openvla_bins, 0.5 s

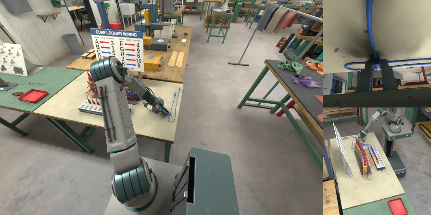R 39 39 866, 69 58 43, 20 -72 66, 12. Base. Head -77 47. Camera 680, 0 -68 -73

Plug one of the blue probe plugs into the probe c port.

126 76 74 156 127 161 1 128 128 128 128 128
